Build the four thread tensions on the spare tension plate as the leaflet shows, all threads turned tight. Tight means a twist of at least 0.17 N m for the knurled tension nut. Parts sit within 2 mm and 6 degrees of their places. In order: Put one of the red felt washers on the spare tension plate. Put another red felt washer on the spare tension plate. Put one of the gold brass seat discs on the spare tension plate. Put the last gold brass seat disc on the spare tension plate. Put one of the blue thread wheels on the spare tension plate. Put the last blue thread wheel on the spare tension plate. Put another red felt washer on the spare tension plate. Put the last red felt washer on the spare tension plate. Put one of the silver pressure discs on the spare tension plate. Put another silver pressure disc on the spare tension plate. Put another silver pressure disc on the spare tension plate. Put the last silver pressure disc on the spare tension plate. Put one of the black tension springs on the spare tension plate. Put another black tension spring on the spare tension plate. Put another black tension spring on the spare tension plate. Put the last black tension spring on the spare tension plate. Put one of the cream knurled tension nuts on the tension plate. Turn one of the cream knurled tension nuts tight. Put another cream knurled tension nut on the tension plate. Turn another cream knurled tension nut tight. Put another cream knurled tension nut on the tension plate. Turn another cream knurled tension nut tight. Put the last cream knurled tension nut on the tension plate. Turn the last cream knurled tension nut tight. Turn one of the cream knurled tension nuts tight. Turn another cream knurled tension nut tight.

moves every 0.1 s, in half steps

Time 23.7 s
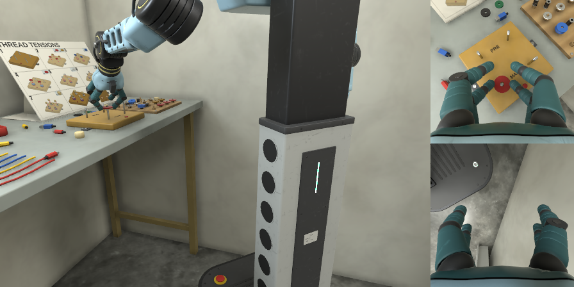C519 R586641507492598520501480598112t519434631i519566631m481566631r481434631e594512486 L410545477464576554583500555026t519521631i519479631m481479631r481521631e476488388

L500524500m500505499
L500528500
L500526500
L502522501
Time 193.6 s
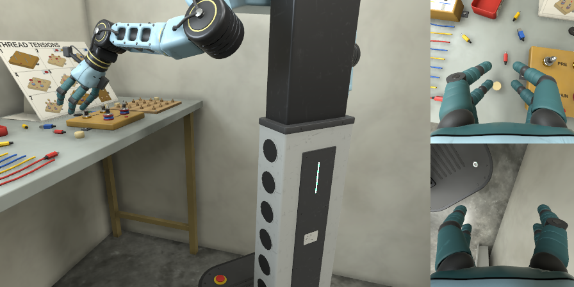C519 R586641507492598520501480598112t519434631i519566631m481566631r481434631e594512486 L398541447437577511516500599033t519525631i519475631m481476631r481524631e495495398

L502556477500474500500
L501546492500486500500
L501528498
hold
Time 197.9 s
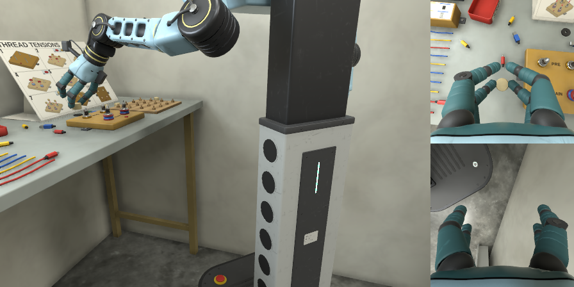C519 R586641507492598521501479598112t519434631i519566631m481566631r481434631e594512486 L396535451438577518528500596007t519513629i519490628m481482631r481518631e491494396

L474474604500558500500e397490479
L473488606500560500500e391490487
L477498603500560500500e390488495
L478508594502558501500e396484502
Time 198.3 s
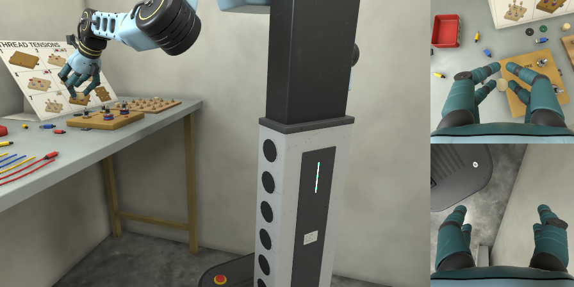C519 R586641507492598520501480598112t519434631i519566631m481566631r481434631e593512486 L392532470448577538559500581007t519513629i519490628m481482631r481518631e472493393

L480516583502554501500
L486526563502546501500
L491534544501538498500
L495536524501524498500
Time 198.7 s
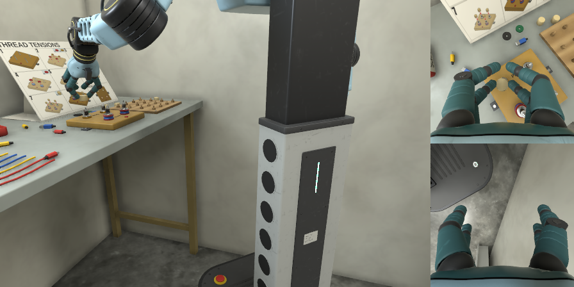C519 R586641507492598520501480598112t519434631i519566631m481566631r481434631e594512486 L390537482461577551580500560007t519513629i519490628m481482631r481518631e458490395

L498530510500514500500
L501520503
hold
hold
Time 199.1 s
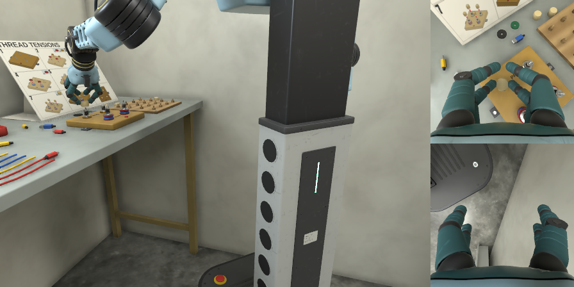C519 R586641507492598520501480598112t519434631i519566631m481566631r481434631e594512486 L389541484465577553583500555007t519513629i519490628m481482631r481518631e456490395

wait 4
L503500499
L503502499
L503504499
L502506501
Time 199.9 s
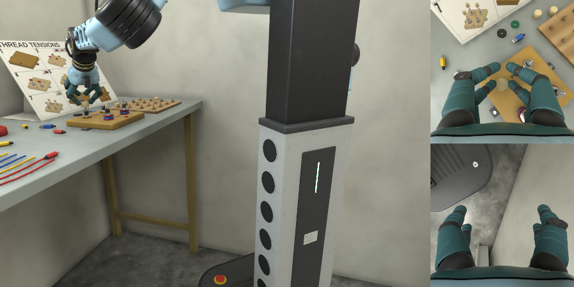C519 R586641507492598520501480598112t519434631i519566631m481566631r481434631e594512486 L389541484465577553583500555007t519513629i519490628m481482631r481518631e456490395

L502506501
L502508501
L502508501
L502508501
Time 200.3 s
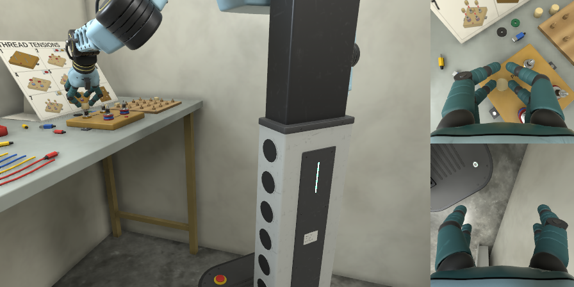C519 R586641507492598520501480598112t519434631i519566631m481566631r481434631e594512486 L389543484465577553583500555007t519513629i519490628m481482631r481518631e457490396

hold
hold
hold
hold
L501500503493522495500
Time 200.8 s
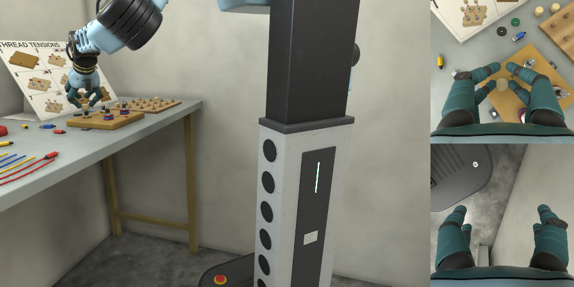C519 R586641507492598520501480598112t519434631i519566631m481566631r481434631e594512486 L390543484464577553583500555007t519513629i519490628m481482631r481518631e457490396

L502500505484550492500
L505502509470586490500
L509504510459610490500
L513504510451626498500
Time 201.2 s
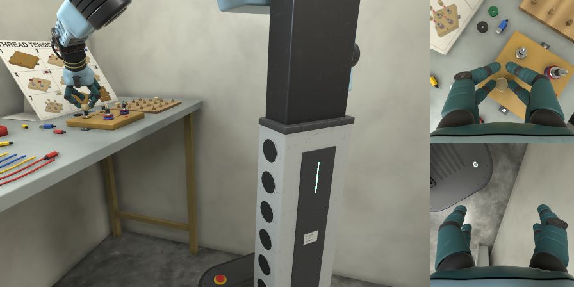C519 R586641507492598521501480598112t519434631i519566631m481566631r481434631e594512486 L391544485491586550599502515007t519513629i519490628m481482631r481517630e440479398

L517504507449632504500
L518502503451634515500
L517502494456634525500
L517502490463632535500
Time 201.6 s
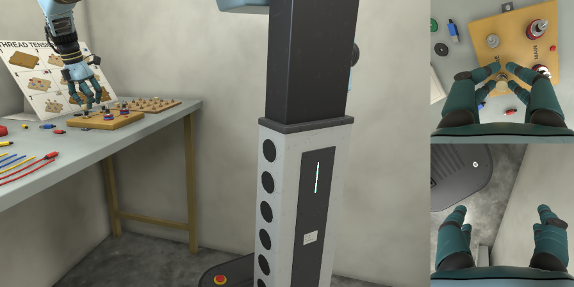C519 R586641507492598520501480598112t519434631i519566631m481566631r481434631e594512486 L394546485513597518579501438007t519513629i519490628m481482631r481517630e422467411

L515504484470634538500
L512502481484634530500
L507500477494634515500
L501498477500632504500
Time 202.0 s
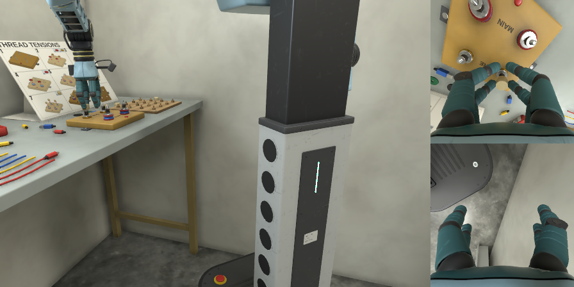C519 R586641507492598520501480598112t519434631i519566631m481566631r481434631e594512486 L396546482500600500508500400007t519513629i519490628m481481631r481517630e418461415

L496498477500632500500
L491498479500632500500
L488498482500634500500
L482498484500634500500
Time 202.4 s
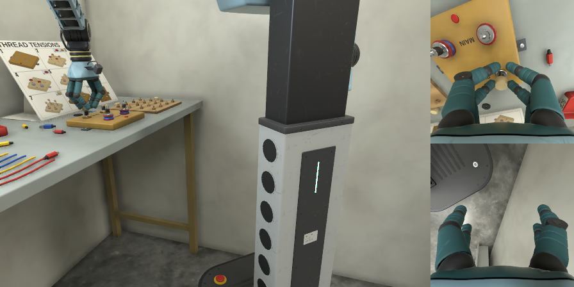C519 R586641507492598520501480598112t519434631i519566631m481566631r481434631e594512486 L394546478500600499434500425007t519513629i519490628m481481631r481517630e416453416

L481498488502634501500
L480498492502632501500
L477498498500632500500
L478498502500632500500
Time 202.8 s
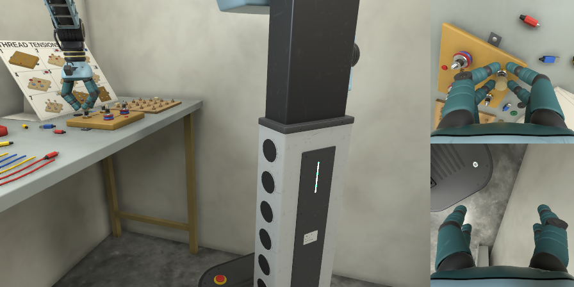C519 R586641507492598520501480598112t519434631i519566631m481566631r481434631e594512486 L391546476500600500400500497007t519513629i519490628m481481631r481516630e416451416

L478498506500634500500
L480498512502634501500
L483500515502626501500
L491500512502588501500
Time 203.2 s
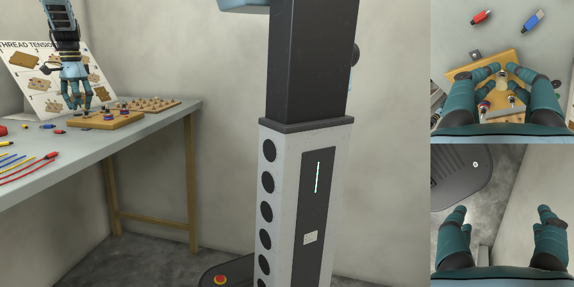C519 R586641507492598520501480598112t519434631i519566631m481566631r481434631e594512486 L387546478501600499429501570007t519513629i519490628m481481631r481517630e417458416

hold
hold
L499498502502502501500
hold
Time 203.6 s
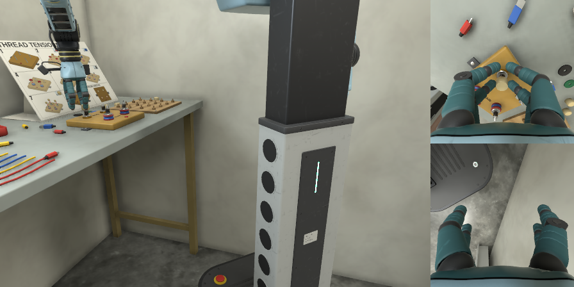C519 R586641507492598520501480598112t519434631i519566631m481566631r481434631e594512486 L387547479500600499444501583007t519513629i519490628m481481631r481517630e417459417

hold
L500498500502494501500
L503496499502488501500t500503501i500496501m500506498r500496499
L503496497502476501500t500509501i500489502m500499499r500503500
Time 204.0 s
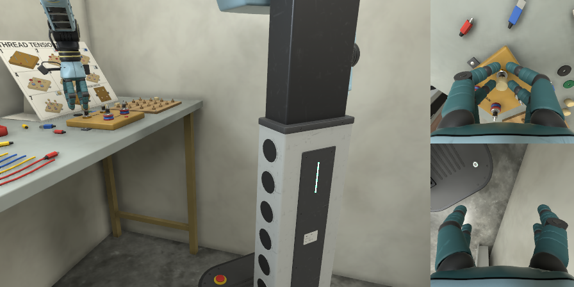C519 R586641507492598520501480598112t519434631i519566631m481566631r481434631e594512486 L387546478500600500443500582008t519514629i519489628m481481631r481518630e417459416

L506496496502460501500t500512502i500485503m500493500r500508501
L513498494500424500500m500493500r500508501
L519498495500390500500m500494500
L524498499500368500500t500502500m500497500r500503500
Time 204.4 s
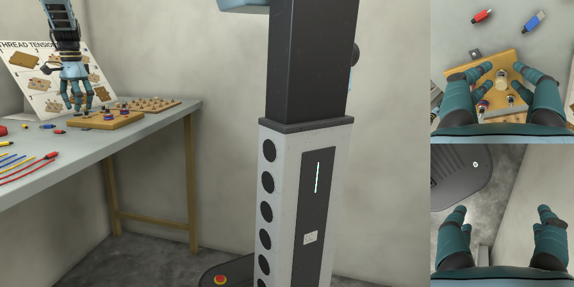C519 R586641507492598520501480598112t519434631i519566631m481566631r481434631e594512486 L388546477500600500415500553033t519525631i519476631m481475631r481525631e417456416

L523496502500360500500m500499500
L519498507500358500500i500499500
L515498510500356500500
L509498514502358501500
